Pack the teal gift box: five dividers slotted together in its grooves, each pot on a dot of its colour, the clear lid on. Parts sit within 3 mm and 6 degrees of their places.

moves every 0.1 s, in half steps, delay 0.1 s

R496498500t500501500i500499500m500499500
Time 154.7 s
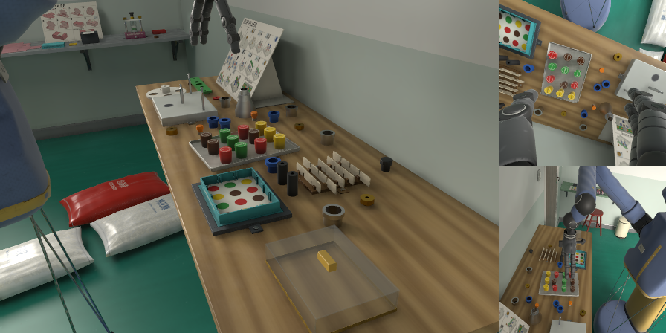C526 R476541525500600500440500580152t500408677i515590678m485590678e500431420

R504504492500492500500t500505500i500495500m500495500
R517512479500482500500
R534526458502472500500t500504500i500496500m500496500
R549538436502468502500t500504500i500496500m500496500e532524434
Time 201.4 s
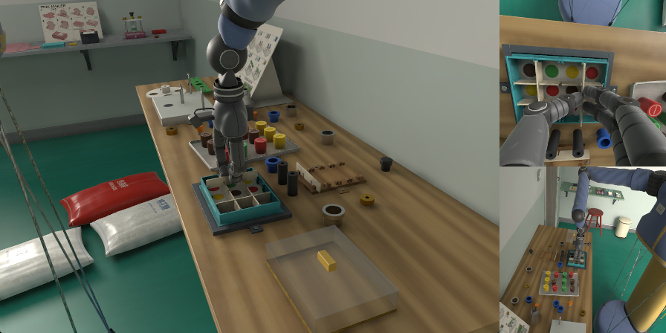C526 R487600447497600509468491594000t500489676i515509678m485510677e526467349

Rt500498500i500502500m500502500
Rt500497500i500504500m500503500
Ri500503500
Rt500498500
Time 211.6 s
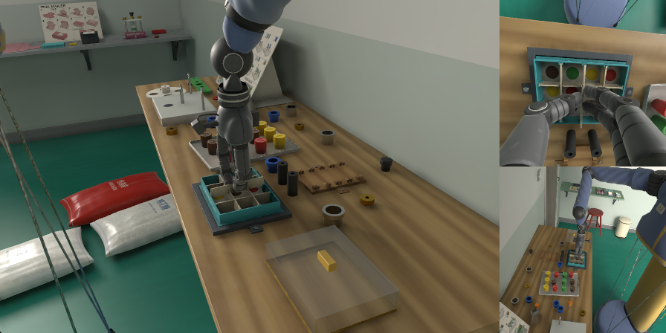C526 R490600437497600508467491594000t500490676i515509678m485510677e523466338

R498496500
hold
hold
hold
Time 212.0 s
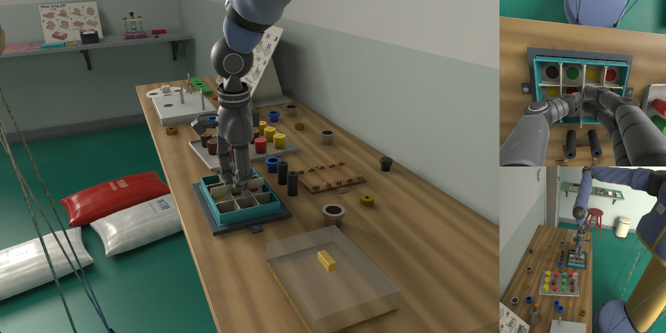C526 R490600437497600508467491594000t500489676i515509678m485510677e523467338

hold
hold
Rt500506498i500495498m500496499
Rt500501500i500499500m500499500
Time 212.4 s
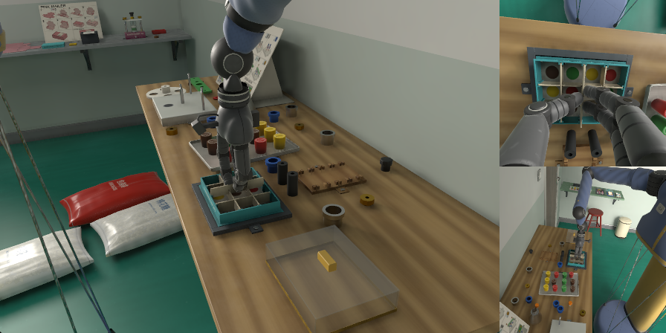C526 R490600437497600508467491594000t500489676i515510678m485510677e523467338

Rt500499500i500501500m500501500
Rt500498500i500503500m500502500
Rt500497499i500504499m500503499
Ri500503500
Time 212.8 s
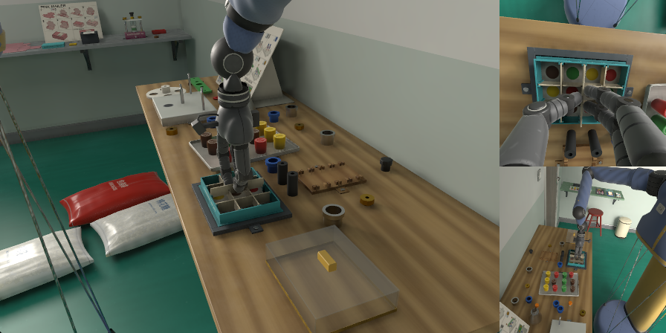C526 R490600437497600508467491594002t500487676i515512678m485512678e523466338

Rt500498500m500502500
Rt500498501
Ri500501500m500501501
hold
Rm500501500
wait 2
R498474500
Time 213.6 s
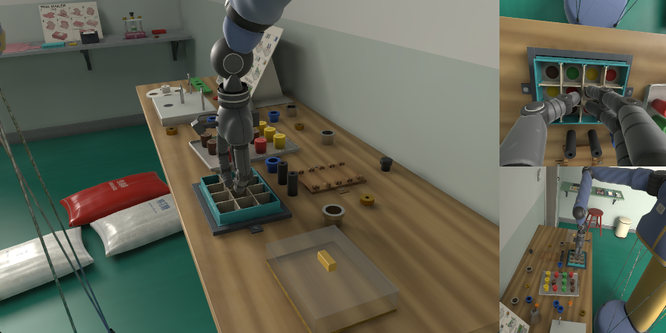C526 R490600437497600508467491594008t500484677i515515678m485515678e523467338

R498452504t500496500i500504500m500504500
R501444522498496500500t500487500i500513500m500512500
R506448546498488500500m500512500
R510466573496484500500e528486576
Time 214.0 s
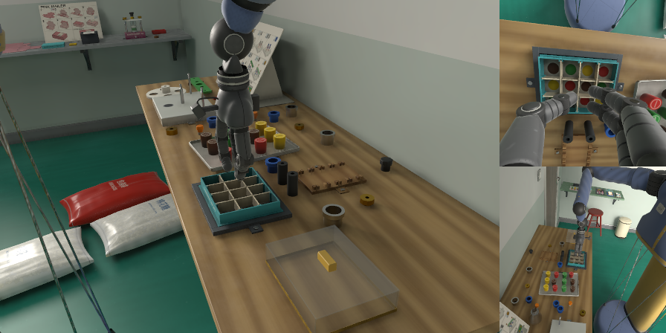C526 R490591440497600508465492593023t500476677i515522678m485521678e523463338

R513484591496482498500e533490598
R513494599498482498500
R515496599498482498500
R515496597498482498500
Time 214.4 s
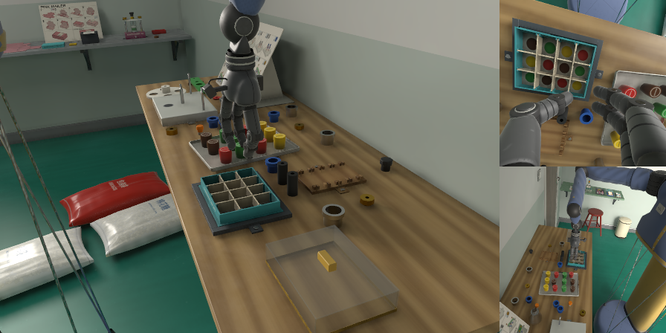C526 R493588459497600506453494588034t500471677i515527678m485527678e529461358

R513496597498482498500
R513496597498482498500e509498601
R513498597498482498500e507492598
R515498599500482498500
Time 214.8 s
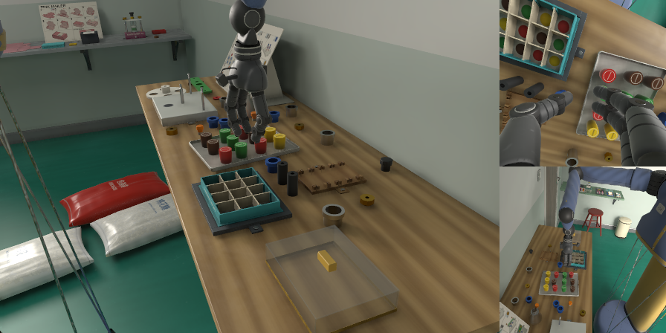C526 R497587480497600503441496581034t500471677i515527678m485527678e532461381

R515496599500482498500
R515494597500482496500
R513498597498482496500
R513498597498482498500
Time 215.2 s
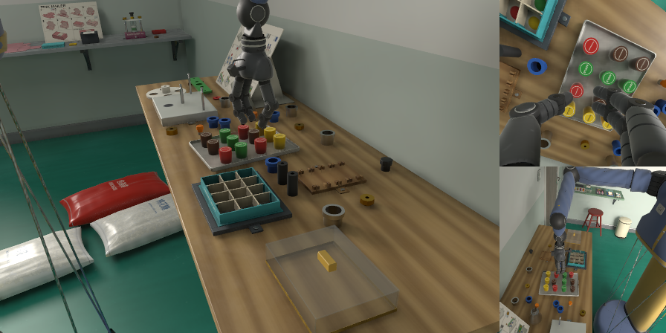C526 R500588502498600502430497572034t500471677i515527678m485527678e532461403

R513498597500482498500e483496593
R515500597500482496500
R513506593500482496500
R509516567500484496500
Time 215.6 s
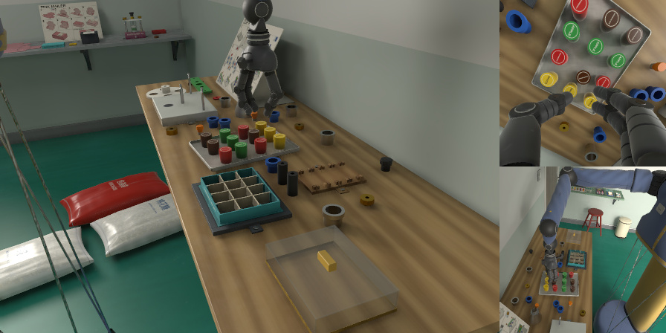C526 R504588523499600500421499562034t500471677i515527678m485527678e528460424

R504520538500486496500
R501512514500492498500
hold
hold
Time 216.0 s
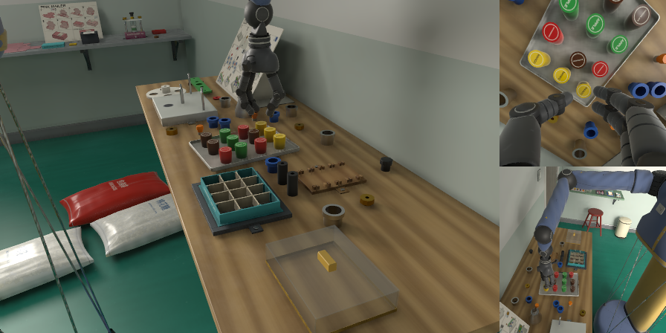C526 R505592531500600500416500555034t500471677i515527678m485527678e524462434

hold
R496516500
R496532498
R496536498
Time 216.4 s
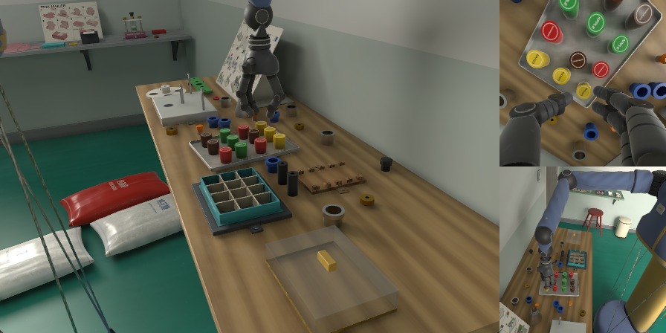C526 R505594530500600500416500555034t500471677i515527678m485527678e524463434

R498528500
R498520500
R498510500
hold
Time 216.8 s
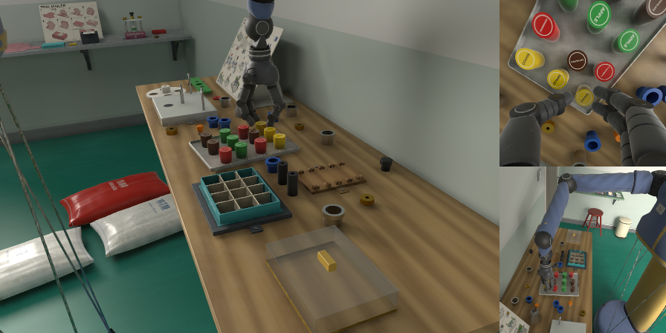C526 R505600530500600500416500555034t500471677i515527678m485527678e523467435

hold
Rt500505500i500496500m500497500
Ri500495500m500496500
Rt500505500m500496500
Rt500505500i500495500m500496500
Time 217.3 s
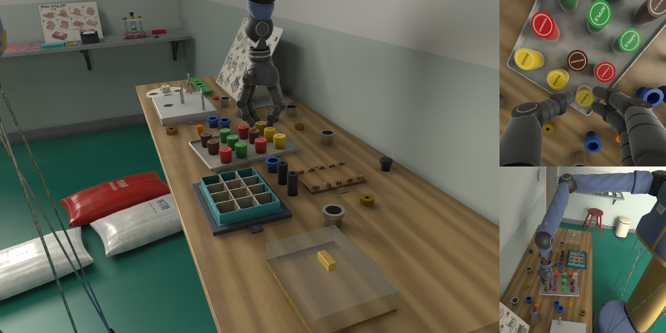C526 R505600530500600500416500555028t500475677i515525678m485525678e523468435

Rt500501500i500501500m500499500
Rt500503498i500498499m500498499
Rt500506498i500496499m500497499
Ri500495499
hold
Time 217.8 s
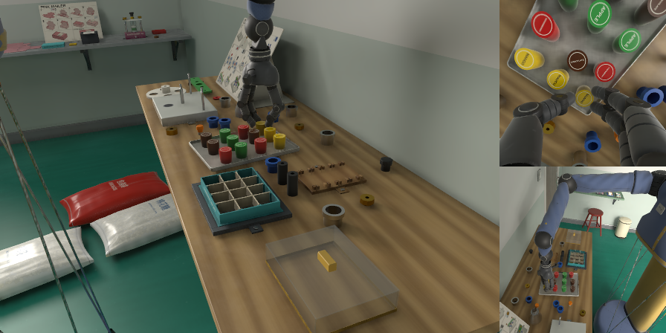C526 R505600530500600500416500555025t500476677i515524678m485524678e523468435

hold
R496484500m500496499e502486498
R496468500
R498452500
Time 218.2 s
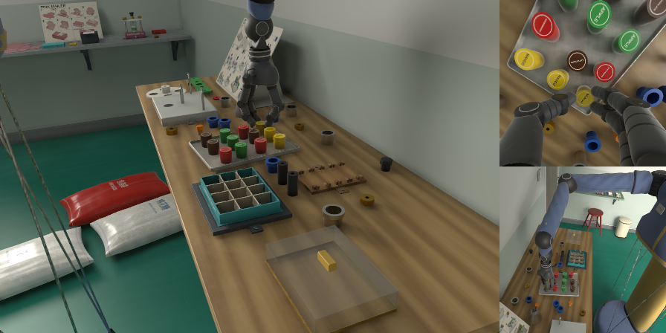C526 R505600530500600500416500555025t500477677i515524678m485524678e523466435

R496444496500498500500
R495438480500490500500
R492442460500480500500
R487460435500474500500
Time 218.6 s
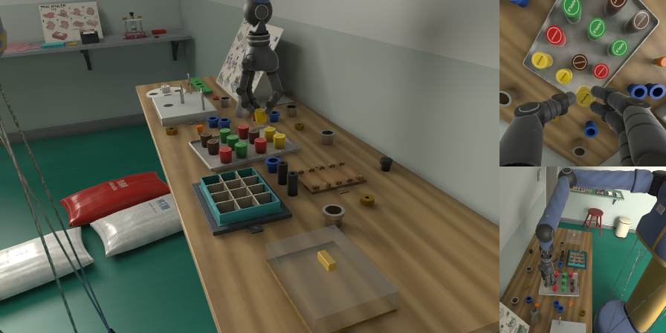C526 R505588528500600501415500552025t500477677i515524678m485524678e525459431

R485480413498472500500e520476431
R483494403498472500500e518482427
R485496401498472500500
R483498403500472502500
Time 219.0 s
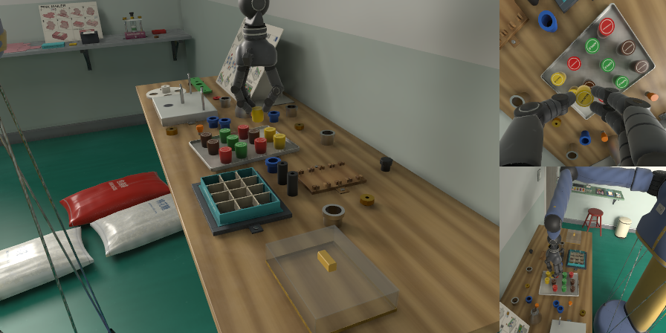C526 R502583511501600501406501534025t500477677i515524678m485524678e530453417

R481498403498472502500
R483498403498470500500
R483498405498470500500e506490416
R483498403498472500500e505488412
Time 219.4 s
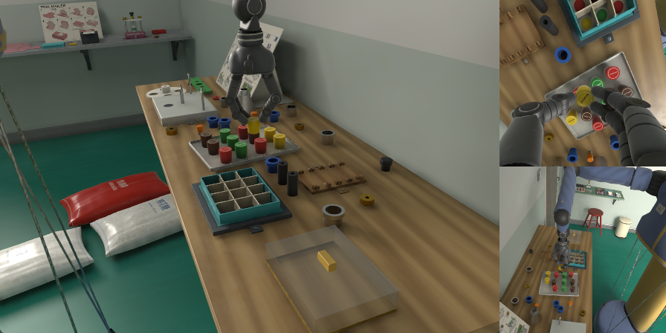C526 R499583490501600501401500513025t500477677i515524678m485524678e533452398

R483496403500472500500e499492410
R483498401498472502500e497496406
R483502405498472502500e495498408
R484518419498474500500e494508424
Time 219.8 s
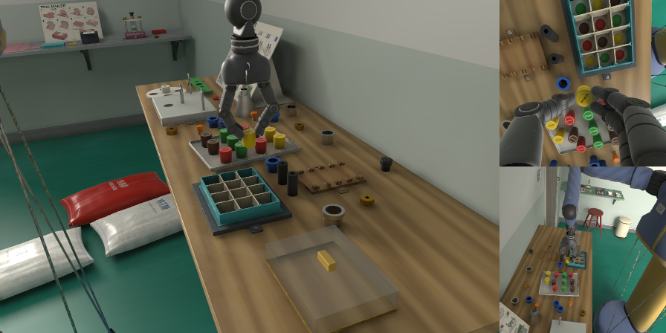C526 R497583468500600501400500491025t500477677i515524678m485524678e533449379

R489530437500478500500e491514441
R492538468498486500500e497520472
R495538490498496500500
R498522502
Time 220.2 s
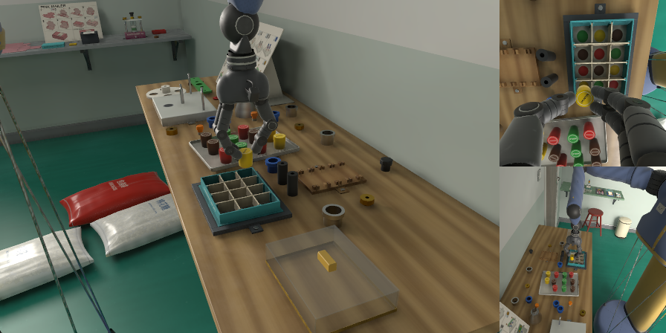C526 R495589454500600500403500475025t500477677i515524678m485524678e532452368

hold
hold
hold
hold
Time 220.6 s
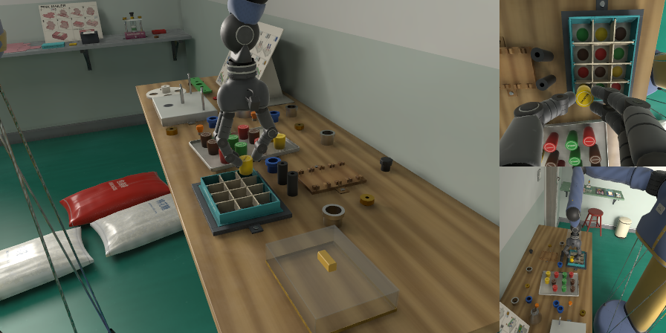C526 R495593454500600500403500475025t500477677i515524678m485524678e532454368

R498508504
R498520506
R498528504
R498526500t500503499i500497499m500497499
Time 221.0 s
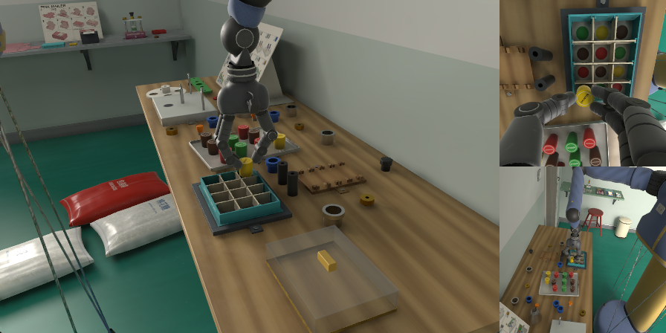C526 R495595455500600500403500475025t500477677i515524678m485524678e532456369

R498516498t500501500i500499500m500499500
Rt500499500i500501500m500501500
Rt500498500i500502500m500502500
Rt500497500i500503500m500503500
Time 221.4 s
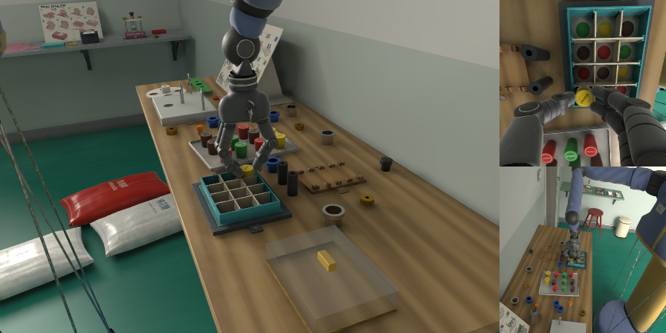C526 R495599455500600500403500475026t500476677i515524678m485524678e532458370

hold
Rt500498500i500501500m500501500
Rm500499500
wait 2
R496474502
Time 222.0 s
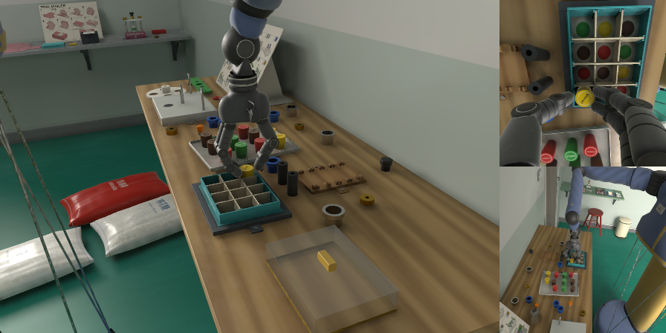C526 R495599455500600500403500475032t500472677i515527678m485526678e532458370

R494450506500502500500t500499500i500501500m500502500
R487444525500512500500e503472516
R475452549500522500500e508476544
R464470578500530500500e508496579
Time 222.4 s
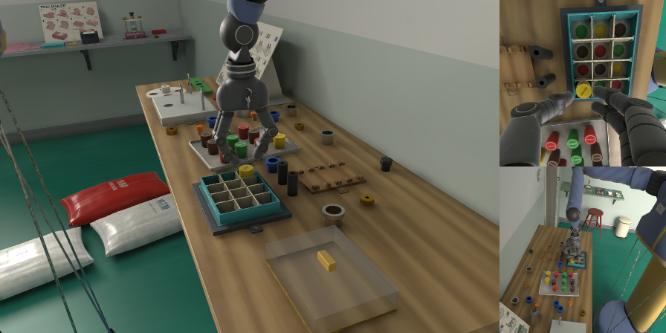C526 R494591457500600501402500479033t500472677i515527678m485527678e532454371

R455488594498534500500e507508604
R453502600498534500500
R455510594500534500500
R468522566502532500500
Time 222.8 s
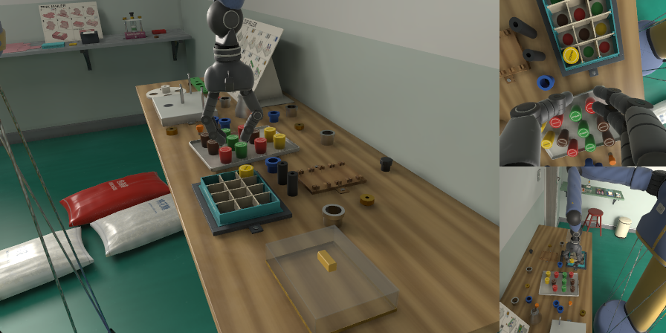C526 R486588476500600500400500503034t500471677i515528678m485528678e533455393

R482526533502528500500
R491518510500516500500
hold
hold
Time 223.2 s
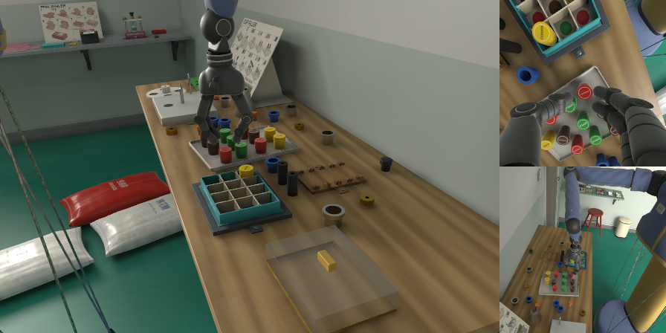C526 R481593485500600500403500523034t500471677i515528678m485528678e532461403

hold
R498510502
R498522502
R496528500e500514498
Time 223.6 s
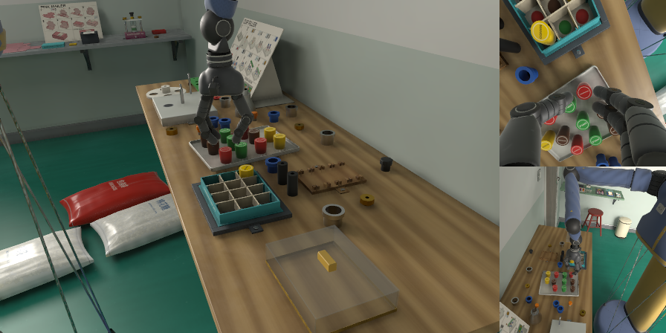C526 R481594485500600500403500522034t500471677i515528678m485528678e531461403

R498524500
R498518500
R498510500
hold
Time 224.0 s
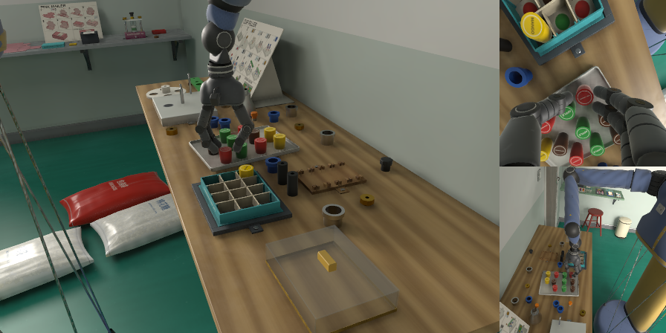C526 R481600485500600500403500522034t500471677i515528679m485528678e531464404

hold
Rt500505499i500495499m500496500
Rt500506499i500494499m500495500
Rt500506500i500494500m500495500
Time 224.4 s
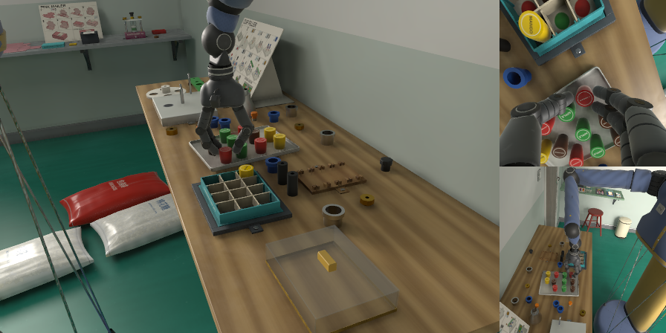C526 R481600485500600500403500522030t500474677i515525678m485526678e531465404

Rt500501500i500495500m500495500
Rt500501500i500499500m500499500
Rt500505498i500498499m500497499
Rt500506498
Rt500507498i500496499m500496499
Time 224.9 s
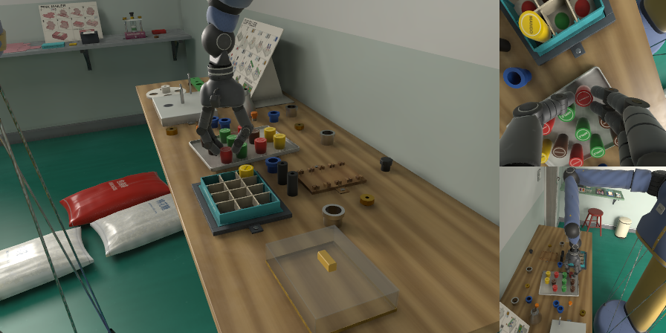C526 R481600485500600500403500522025t500475677i515523678m485524678e531465404

hold
hold
R496484502
R496468500
R498452500
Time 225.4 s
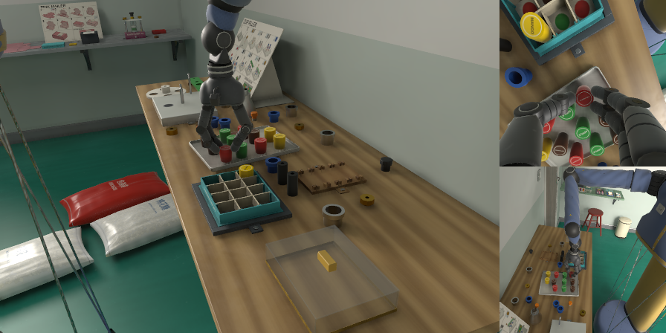C526 R481598486500600500402500522024t500477677i515523678m485524678e531464404

R498442496
R505440482500490500500
R512446465500478500500e507458452
R523460441500472500500e506460428
